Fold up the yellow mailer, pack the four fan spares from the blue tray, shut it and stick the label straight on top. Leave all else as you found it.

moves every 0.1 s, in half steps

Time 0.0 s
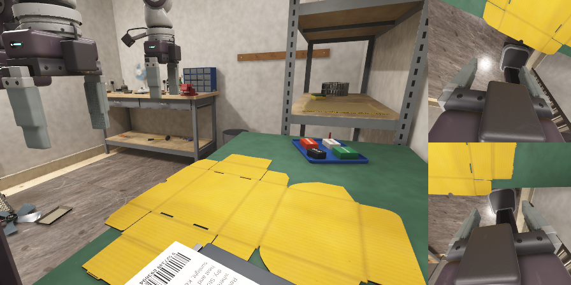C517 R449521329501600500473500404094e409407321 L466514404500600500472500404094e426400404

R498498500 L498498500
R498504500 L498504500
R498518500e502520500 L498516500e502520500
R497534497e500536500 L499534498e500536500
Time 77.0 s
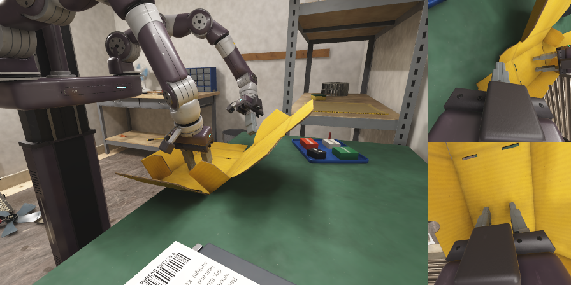C517 R489565397514594532592500461043e444453385 L531551437499570429426452454000e487457481

L528508527490478514500
L517504516494486509500
L505500505
hold
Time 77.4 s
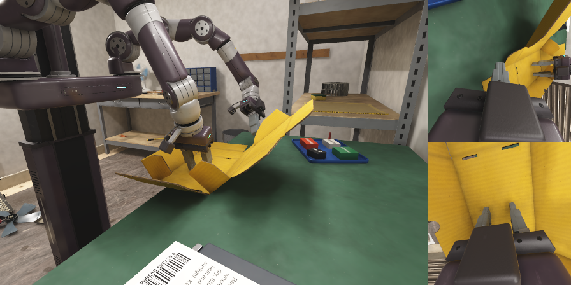C517 R489565397514594532592500461043e444453385 L535552441501567426433446450000e489462485

hold
R496514501 L502524474500498500500
R496516501 L502548449
L498552438500498500500
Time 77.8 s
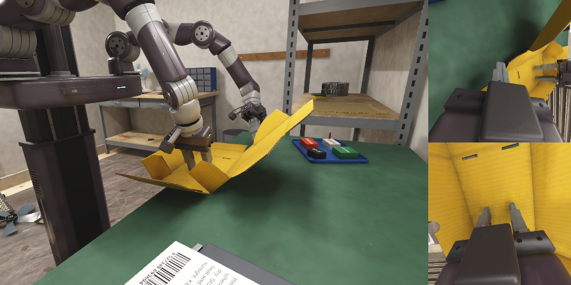C517 R489565397514594532592500461043e444453385 L535558434501567426433445449000e489466482

L491536440502496499500
L476510455510496494500
L457488471517494490500
L444472485521490491500
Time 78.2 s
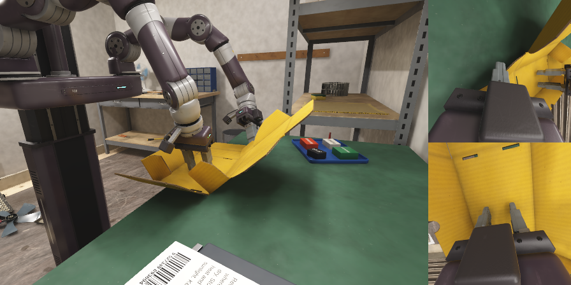C517 R489565397514594532592500461043e444453385 L530559427508573432433453442000e487463475

L436470483524484495500
L441468478522478501500
L445474471519474507500
L453486462514470511500
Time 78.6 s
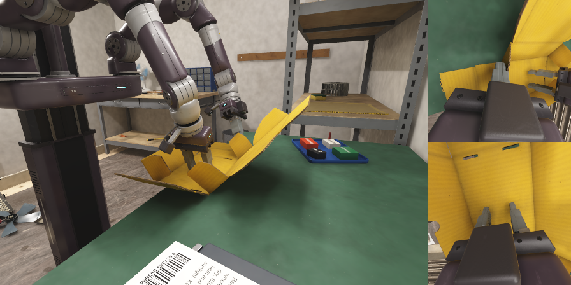C517 R489565397514594532592500461043e444453385 L518553421518582445445462426000e479446465

L463494456507468514500
L475502451499470512500
L486510445494474507500
L499524442494482501500
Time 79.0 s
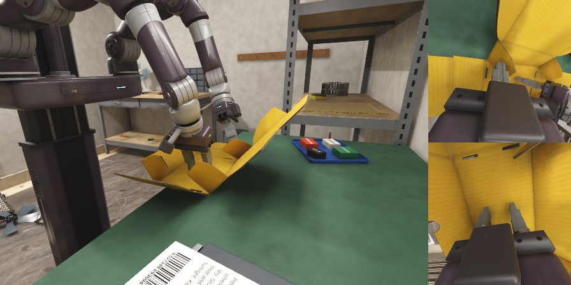C517 R489565397514594532592500461043e444453385 L514555411523583449465458416000e474444456

L510532447497492497500
L512522468499498496500
L504502491499500498500
L492462517500502502500
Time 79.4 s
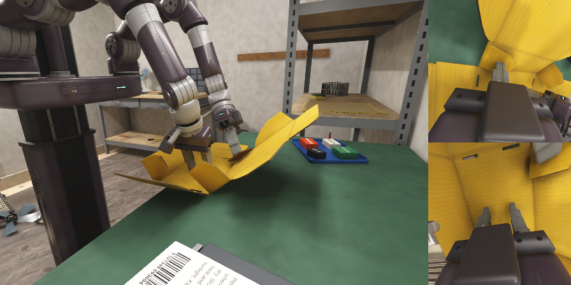C517 R489565397514594533592500461043e444453385 L515557405525582449466458416000e473450451

L487426536501504504500
L491406545503508503500
L492410550506514501500
L477448552509522498500
